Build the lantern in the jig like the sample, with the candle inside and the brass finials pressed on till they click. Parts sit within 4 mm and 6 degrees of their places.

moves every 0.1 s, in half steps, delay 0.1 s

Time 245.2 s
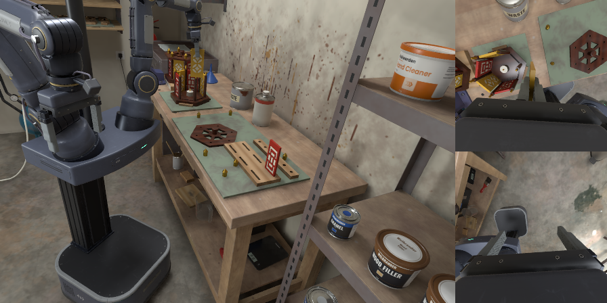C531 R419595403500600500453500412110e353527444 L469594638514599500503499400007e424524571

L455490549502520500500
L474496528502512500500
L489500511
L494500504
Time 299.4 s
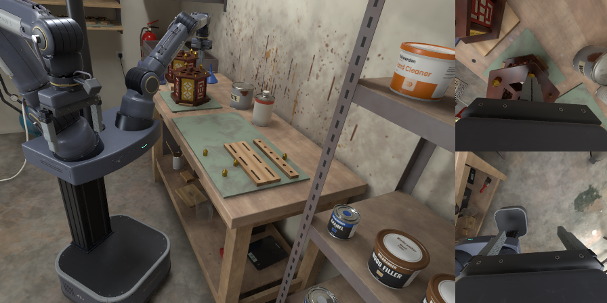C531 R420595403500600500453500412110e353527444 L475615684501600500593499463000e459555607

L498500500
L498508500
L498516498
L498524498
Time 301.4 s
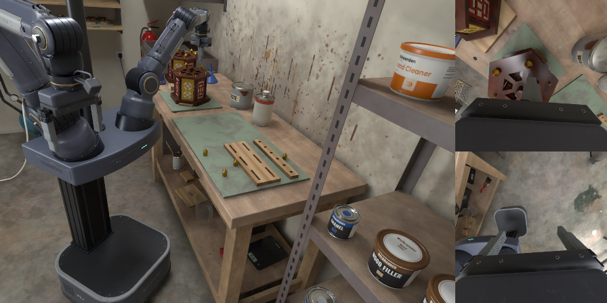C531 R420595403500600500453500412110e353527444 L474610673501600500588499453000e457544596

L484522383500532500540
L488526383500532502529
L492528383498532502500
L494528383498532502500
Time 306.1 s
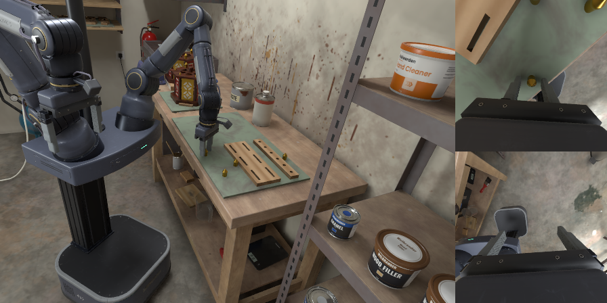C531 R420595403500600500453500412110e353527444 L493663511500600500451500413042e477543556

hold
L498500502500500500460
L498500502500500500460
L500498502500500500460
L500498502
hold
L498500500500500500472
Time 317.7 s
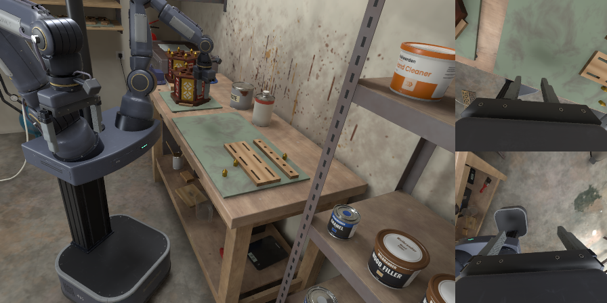C531 R419595403500600500453500412110e353527444 L487626571499600501564501423042e422526578

L549516397498510498500
L549514397498512500500
L547516399498512500500
L547516399498510500500
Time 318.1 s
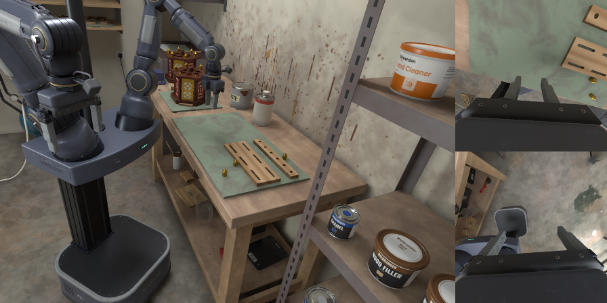C531 R420595403500600500453500412110e353527444 L498630549500600500558501418042e439528577

L547514399498510500500
L549514397500512498500
L547514401500510498500
L545516401498510500500
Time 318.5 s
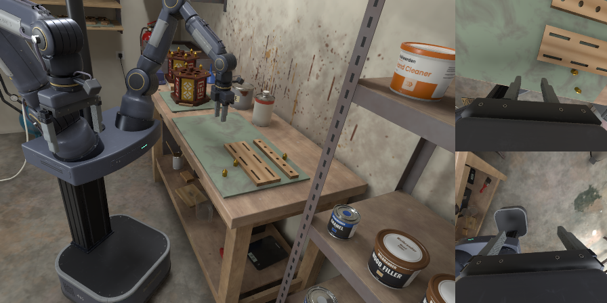C531 R420595403500600500453500412110e353527444 L509633527500600501552501414042e458533570

L545518401498510500500
L547524401500512498500
L544534405500510498500
L540546412498510498500
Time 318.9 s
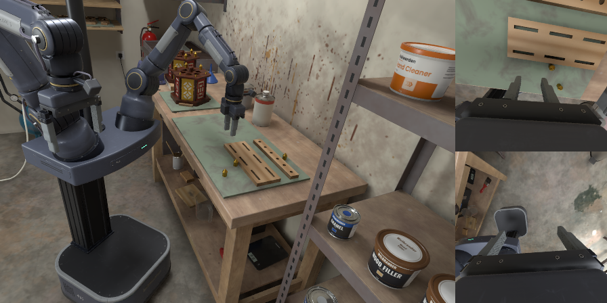C531 R420595403500600500453500412110e353527444 L519639506500600501545501411042e474540557

L533562430498508500500
L523570451
L512556477500502498500
L502534494
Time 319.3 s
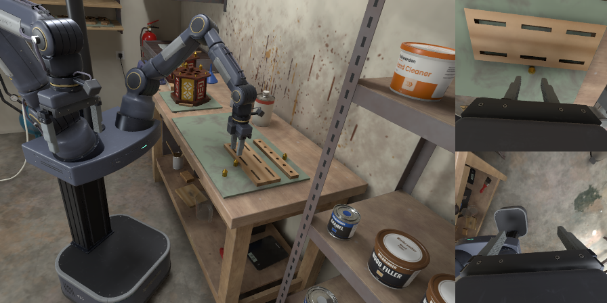C531 R420595403500600500453500412110e353527444 L524652494500600501541501409042e484550546

L498516502
hold
L500502502
hold
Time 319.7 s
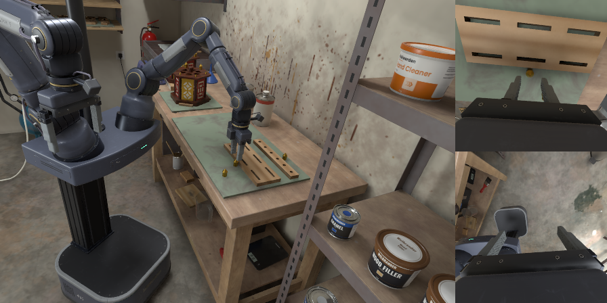C531 R419595403500600500453500412110e353527444 L524654494500600500541500409042e485551545

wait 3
L498498502
L498498504
hold
hold
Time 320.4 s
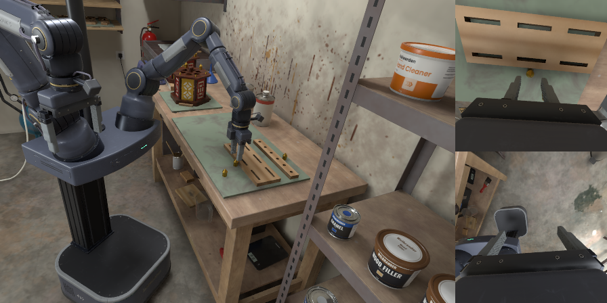C531 R420595403500600500453500412110e353527444 L524654495500600500541500409042e485551546

hold
L498506504
L498516504
L498530504
L500538502
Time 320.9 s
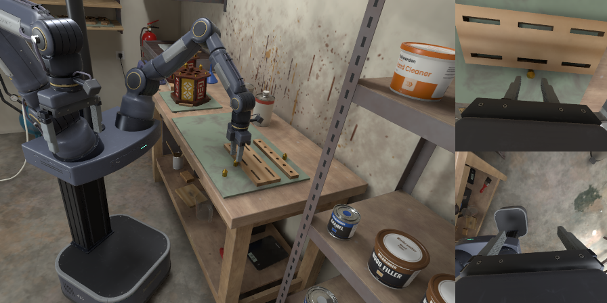C531 R420595403500600500453500412110e353527444 L524658495500600500541500409042e486552545

L500534502
L498524502
L498510502
hold
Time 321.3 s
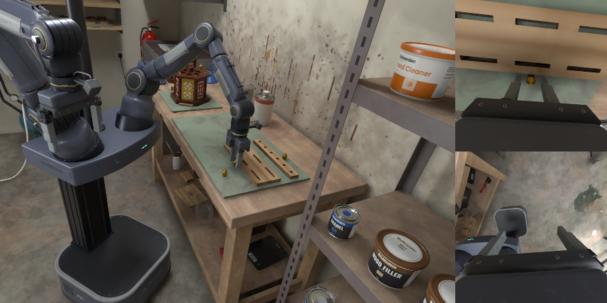C531 R420595403500600500453500412110e353527444 L524663495500600500541500409042e487554544

hold
L498498502498500500460
L498498502498500500460
L498498502500500500460
hold
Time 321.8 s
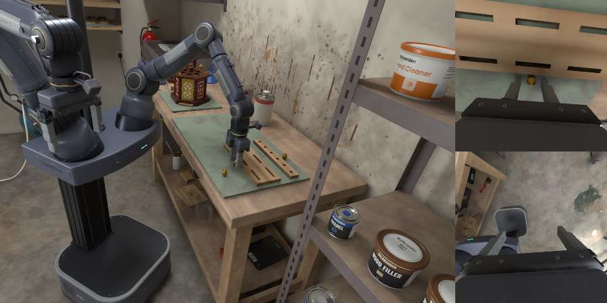C531 R420595403500600500453500412110e353527444 L524663495500600500541500409042e487554544

L498500500500500500461
hold
hold
hold
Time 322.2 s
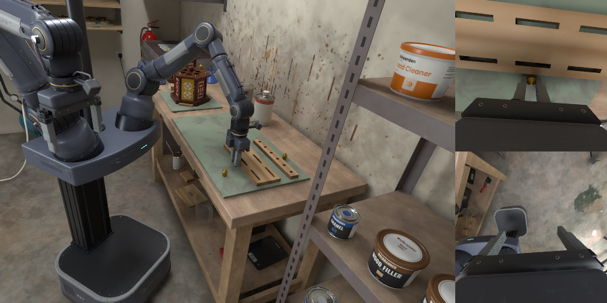C531 R420595403500600500453500412110e353527444 L524663495500600500541500409018e487554544

L498492502
L498480502
L495462518
L489446545500496500500
L483444575500492500500
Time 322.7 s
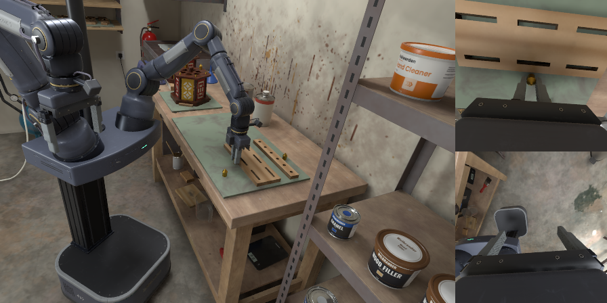C531 R420595403500600500453500412110e353527444 L523658498500600500541500409018e484549548

L478452595500490500500e457456573
L475462607500488502500
L473468612500488502500
L473470610500488500500
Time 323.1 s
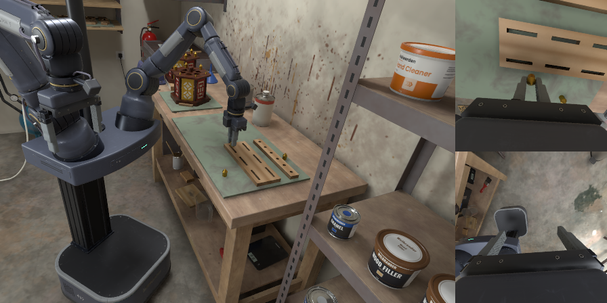C531 R420595403500600500453500412110e353527444 L519648518500600499548499412018e473540563

L475472611502488500500
L475472609502488500500
L473470612500488500500
L473470608500488500500
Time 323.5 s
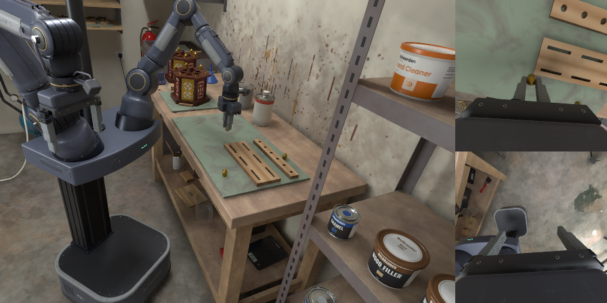C531 R420595403500600500453500412110e353527444 L513643541500600500556499417018e459534574

L473472610502488500500
L475472609502488502500
L475470611500488500500
L473470612500488500500
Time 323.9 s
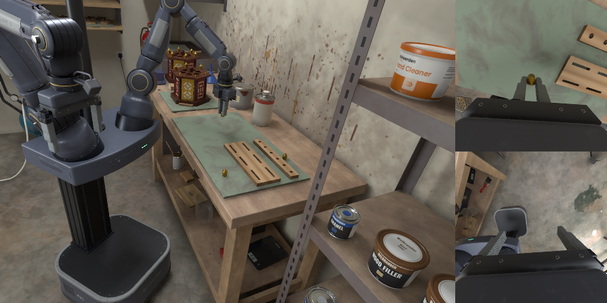C531 R420595403500600500453500412110e353527444 L508637564500600500563500422018e445530578

L473472612500488500500
L473470612502488500500
L473470610502488500500
L475472609500488500500
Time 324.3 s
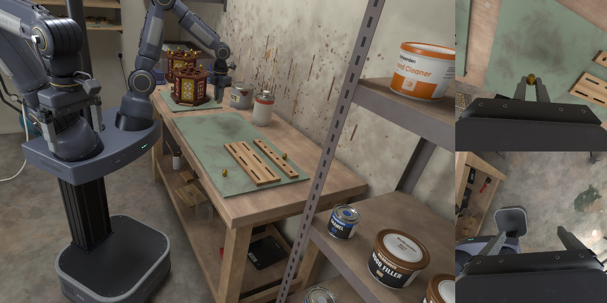C531 R420595403500600500453500412110e353527444 L502631587500600500569500428018e437528578

L475472611500488500500
L475472611502488500500
L473470612502486500500
L473472608500488500500
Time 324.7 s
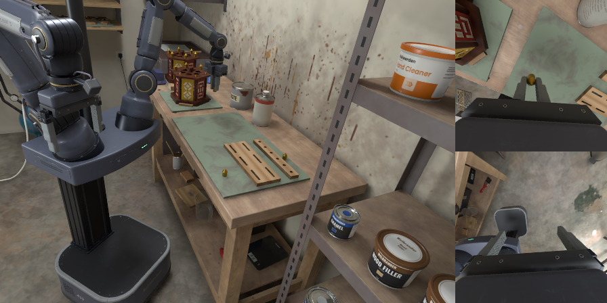C531 R420595403500600500453500412110e353527444 L496625611500600500576500435018e437528578

L473472608500488500500
L475470613502488500500
L475470611502488500500
L473472610500488500500
